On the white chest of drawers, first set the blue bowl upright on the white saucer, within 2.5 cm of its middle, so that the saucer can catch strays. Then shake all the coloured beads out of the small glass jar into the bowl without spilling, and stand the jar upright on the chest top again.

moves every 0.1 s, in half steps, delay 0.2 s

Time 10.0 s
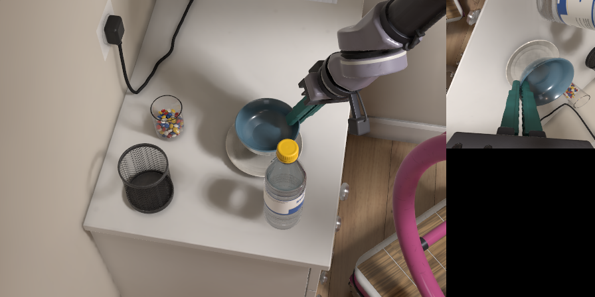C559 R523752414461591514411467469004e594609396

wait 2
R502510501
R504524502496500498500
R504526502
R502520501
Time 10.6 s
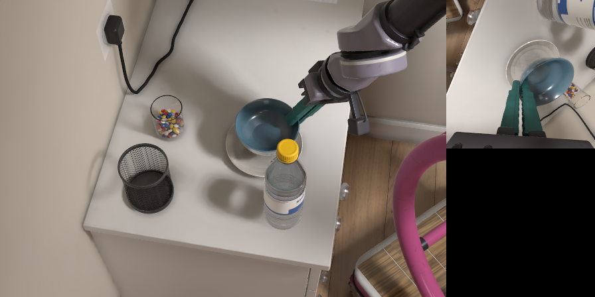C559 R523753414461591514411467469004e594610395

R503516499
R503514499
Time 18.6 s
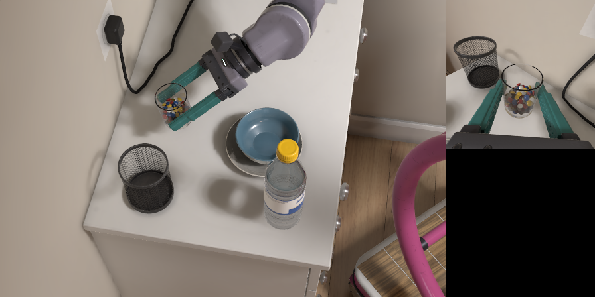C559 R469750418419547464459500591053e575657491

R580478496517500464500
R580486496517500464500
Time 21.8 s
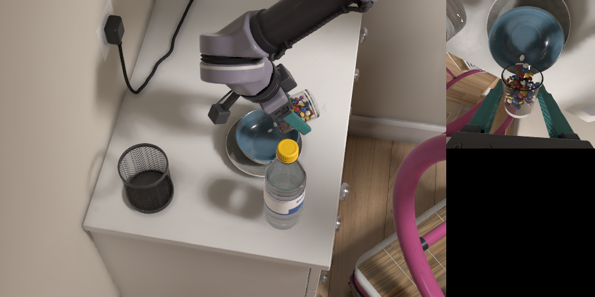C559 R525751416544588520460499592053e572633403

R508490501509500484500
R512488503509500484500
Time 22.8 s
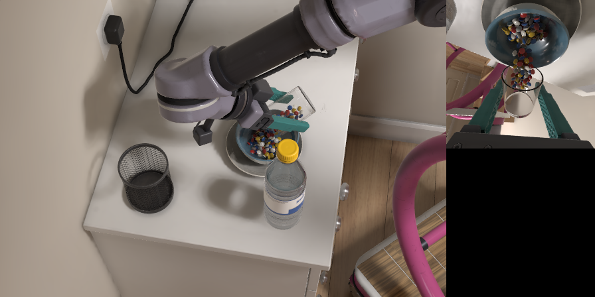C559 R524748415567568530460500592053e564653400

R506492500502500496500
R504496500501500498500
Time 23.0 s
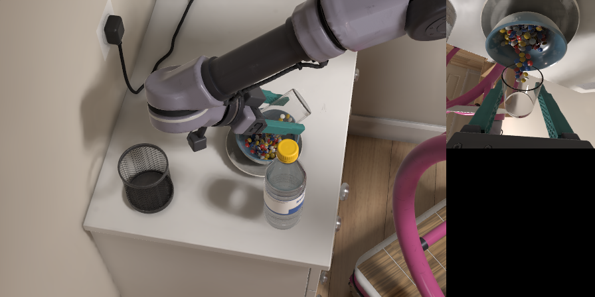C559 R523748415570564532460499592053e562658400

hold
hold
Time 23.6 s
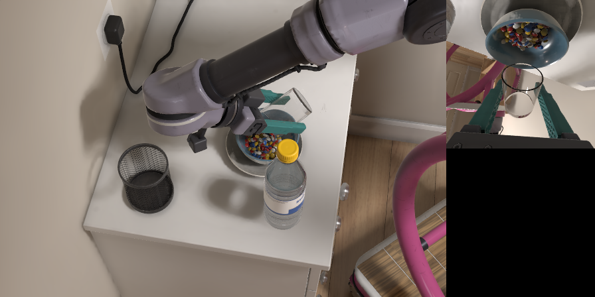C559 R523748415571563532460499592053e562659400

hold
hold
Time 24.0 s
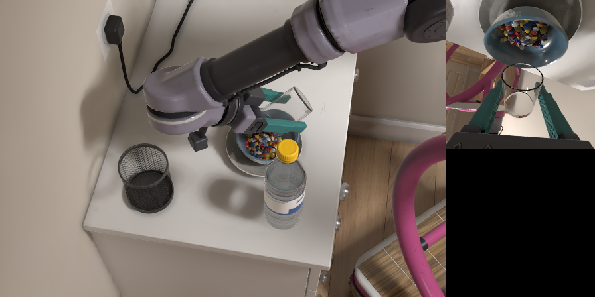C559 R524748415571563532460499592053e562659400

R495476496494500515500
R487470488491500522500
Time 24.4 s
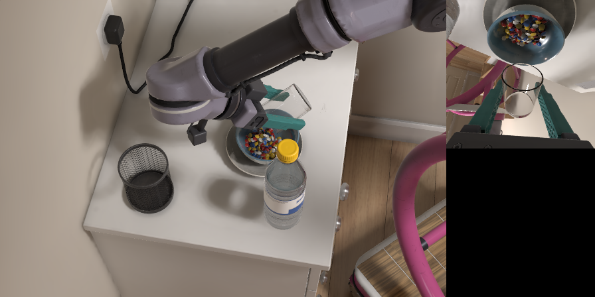C559 R522745415566569530460499592053e564654400

R459484479484500534500
R458492476484500534500
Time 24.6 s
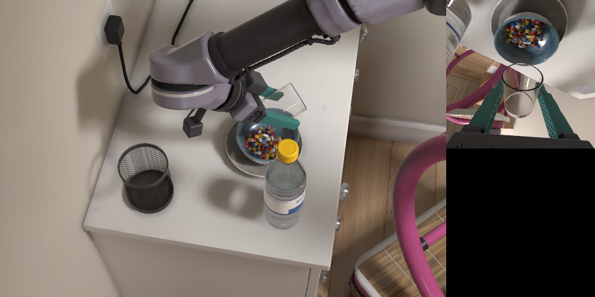C559 R519742413558577526460499592053e566647401

R457498478486500535500
R458500481486500535500
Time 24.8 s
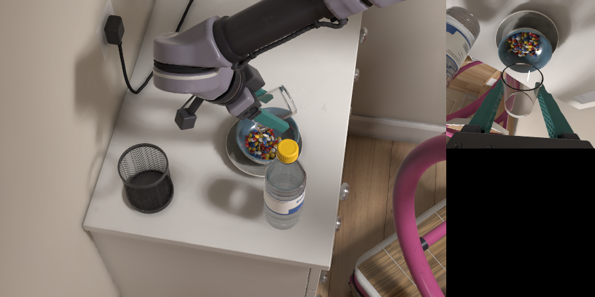C559 R514741410548585521460500592053e568641402

R457502482484500534500
R456502486483500536500e515460526
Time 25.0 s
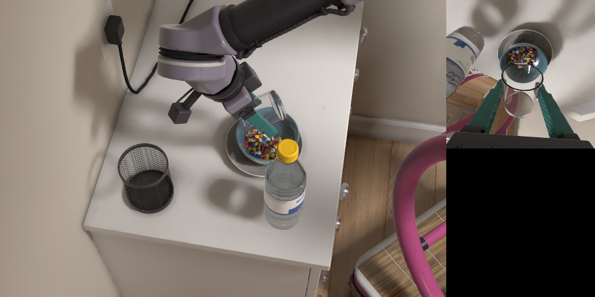C559 R509741408536592516460500592053e570636403

R456504491483500536500
R457504493484502534500
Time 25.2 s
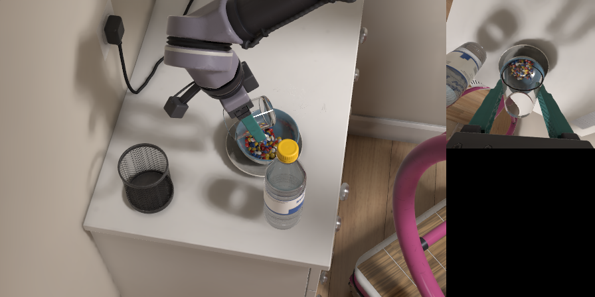C559 R504742406524596511460500592053e572632404

R459506494486500535500
R460504498486500535500
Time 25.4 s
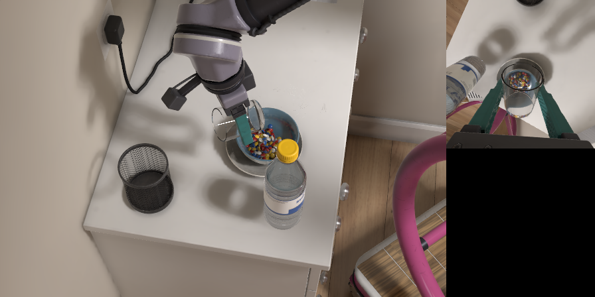C559 R499743405511599504460501592053e574628407

R461504501484500534500
R459504505484500534500
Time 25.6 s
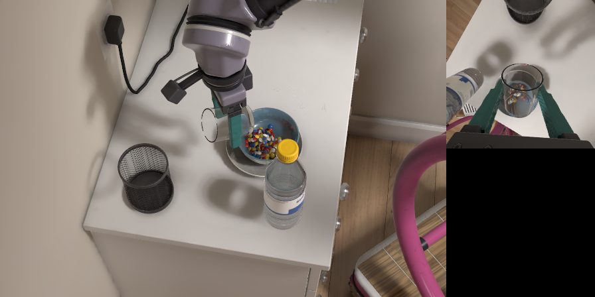C559 R494744404498600499460500592053e575625409

R461506506484500534500
R464506509484500534500
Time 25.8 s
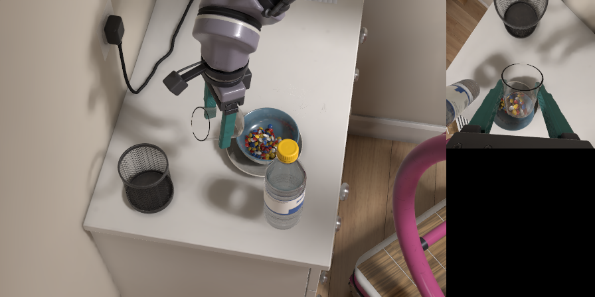C559 R490744405485599493460501592053e576623413

R464506513483500536500
R465506516483500536500
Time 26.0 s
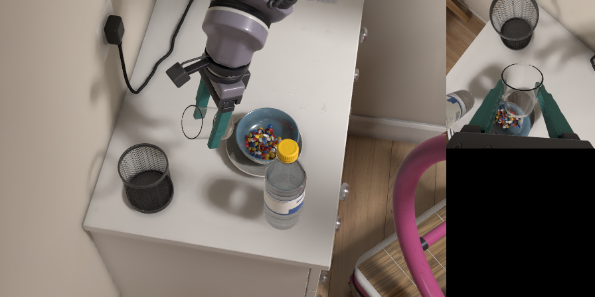C559 R485745405473595487460501592053e576622418

R466506519486498535500
R468506519486498535500
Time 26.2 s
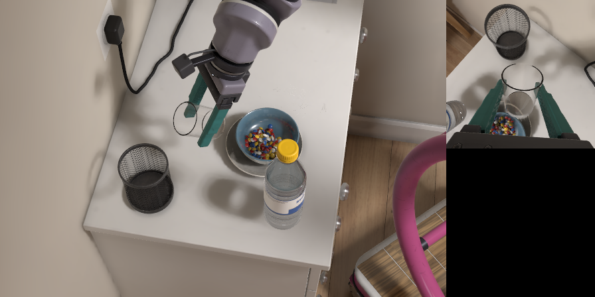C559 R481746407460590482461501592053e575621426

R468508519484500534500
R469508522484500534500
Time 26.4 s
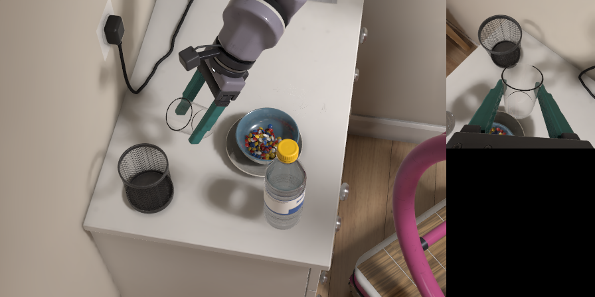C559 R477747409449583477460501592053e574623438

R470508525483498536500e497600659
R470512525483498536500e502620652
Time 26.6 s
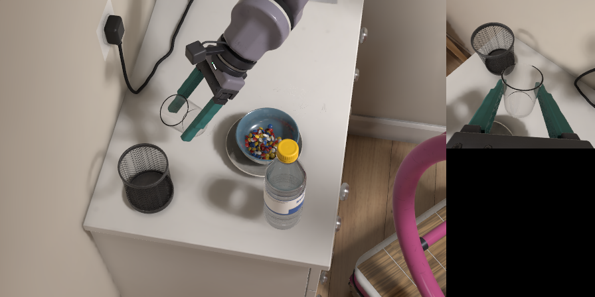C559 R473749411439575473460501592053e573628453

R473516524483498536500e509640640
R476522521484500534500e515652621
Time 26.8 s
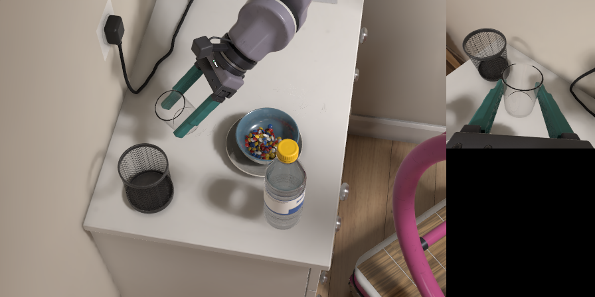C559 R470750414430564469460501592053e572638469

R482526517484500533500e522658600
R489528511487500527500e522638572
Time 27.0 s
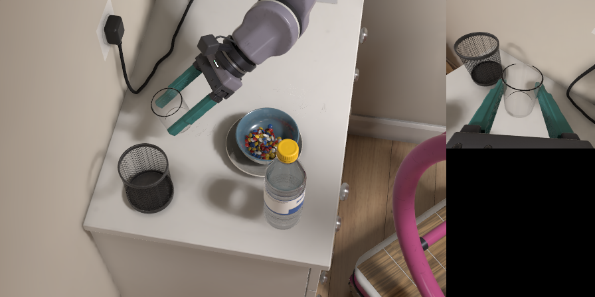C559 R467752416423553465460501591053e573652483

R496526505490500520500e520610545
R500526500495500511500e512572522
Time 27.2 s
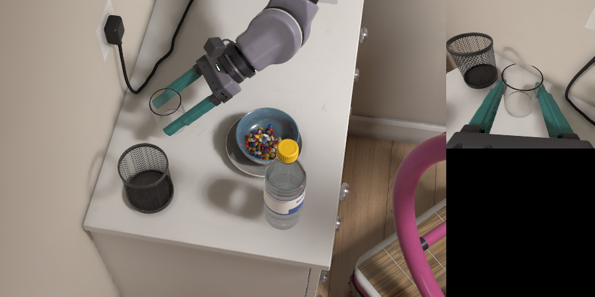C559 R465755418417543463460502591053e575668494

R503524499e503540508
R503514499e501518503
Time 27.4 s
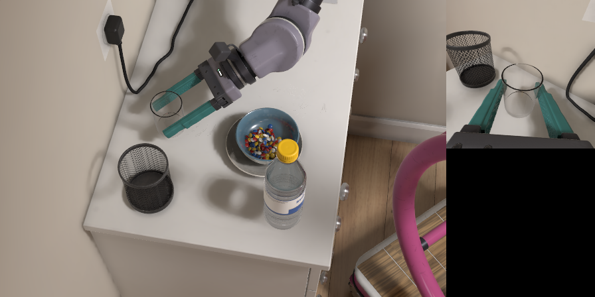C559 R464759419415536462460502592053e577680499

Re500504500
hold
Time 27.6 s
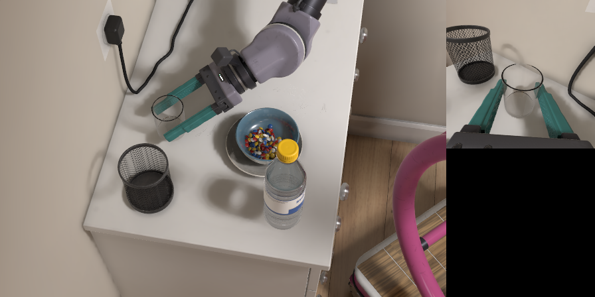C559 R465761419415535462460502591053e577685499

hold
R503502499500500500519
hold
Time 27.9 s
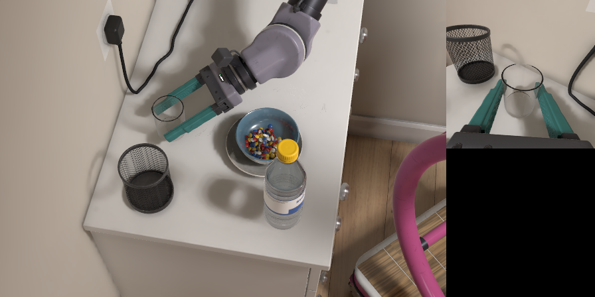C559 R465761419415535462459501591053e577685499

hold
hold
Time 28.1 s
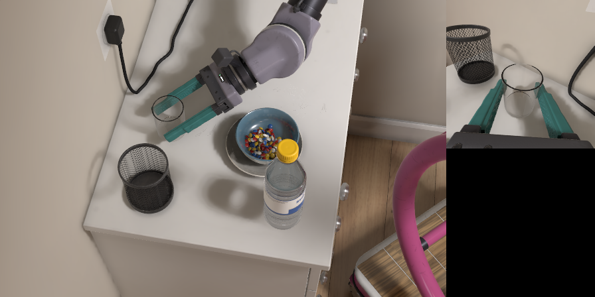C559 R465761419414535462459501591053e577685500

hold
hold
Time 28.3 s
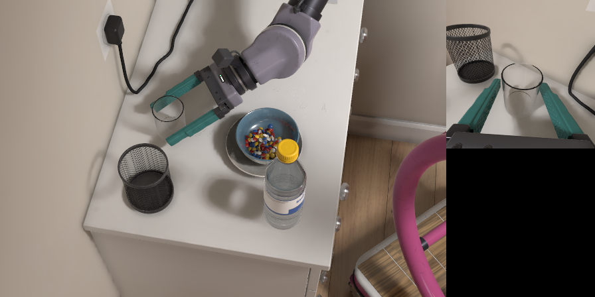C559 R465761419415535462459501591072e577686500

R509494504
R522488509
R537478515
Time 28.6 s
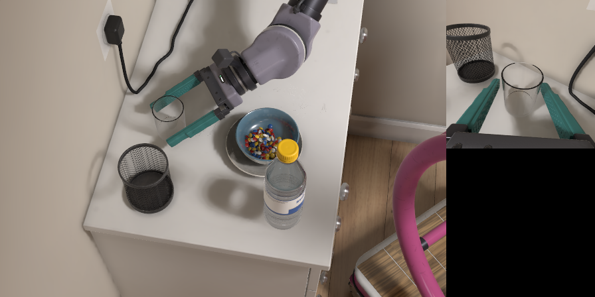C559 R465761419415535462459502591072e577686500

R546464519
R547448522500498500508e533444531
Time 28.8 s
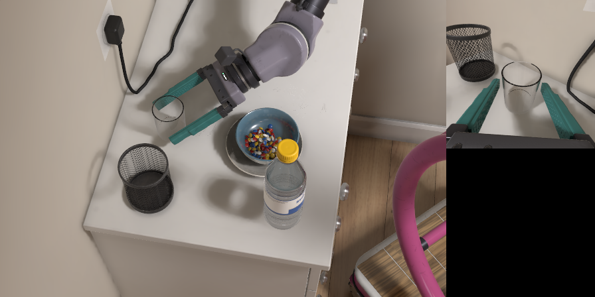C559 R467760420415535462460502591072e579685501

R544434518
R540430514
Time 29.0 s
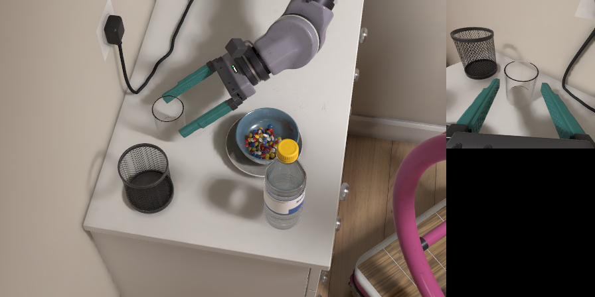C559 R472757422415535462460502591072e582681505

R532434511
R524446510
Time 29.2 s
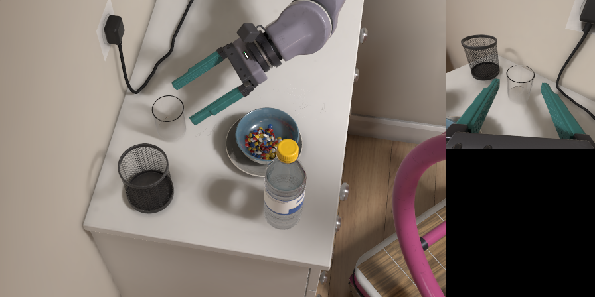C559 R477750424415535461459502591072e585673508

R517460505500500500500
R511476505
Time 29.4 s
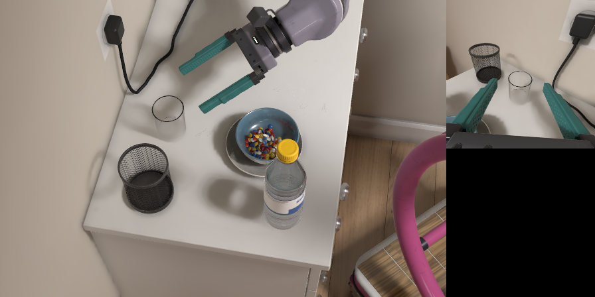C559 R480743426415535461459502591080e589666510

hold
hold
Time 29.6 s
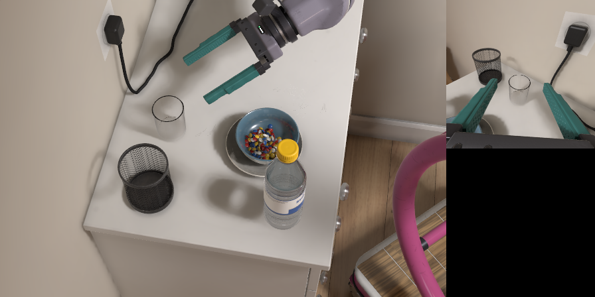C559 R482739427415535461459502591080e591662511

hold
hold
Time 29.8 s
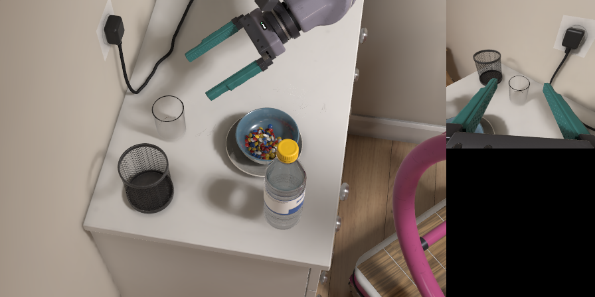C559 R483737427415535461459502591080e592661511

hold
R500498496
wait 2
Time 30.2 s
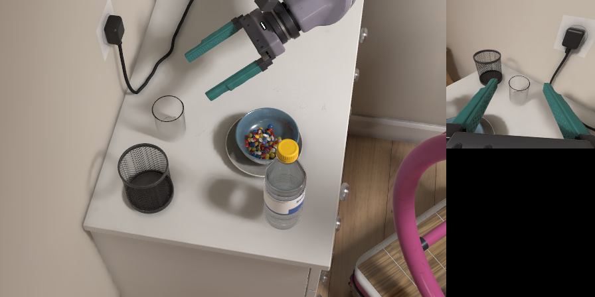C559 R483738427415535461459502591080e592661511

hold
hold
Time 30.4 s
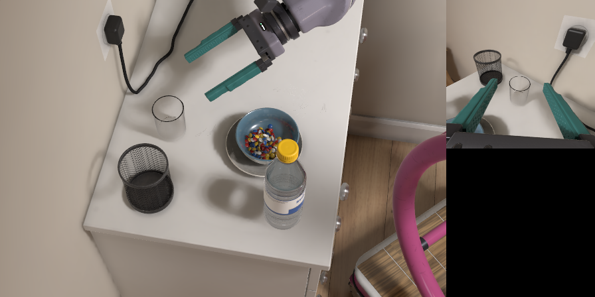C559 R482738427415535461459502591080e591661511

hold
hold
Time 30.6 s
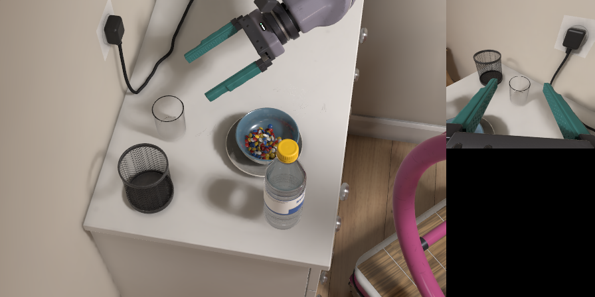C559 R482738427415535461459502591080e591661511

hold
hold
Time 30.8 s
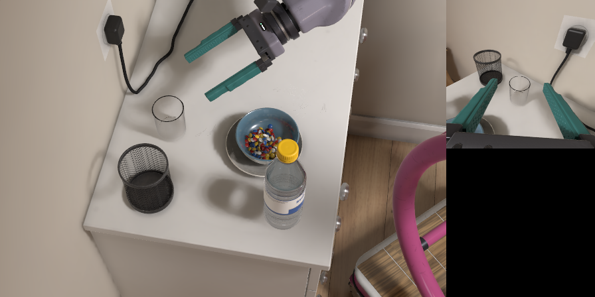C559 R482738427415535461459502591080e591661511

hold
hold
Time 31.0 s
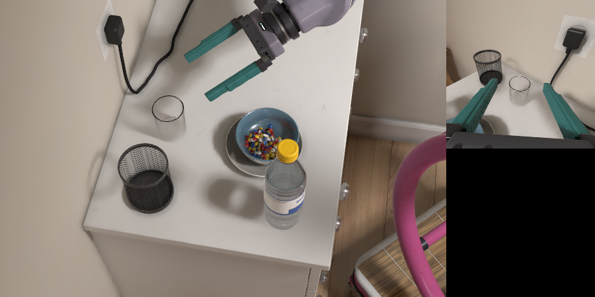C559 R482738427415535461459502591080e591661511

hold
hold
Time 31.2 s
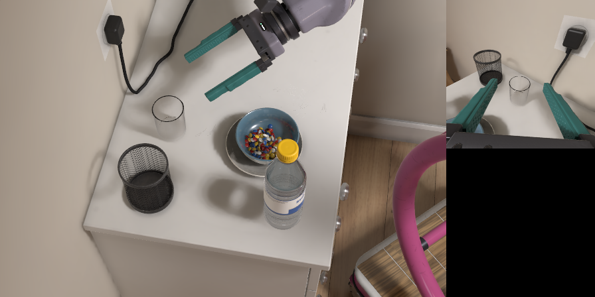C559 R482738427415535461459502591080e591661511

done
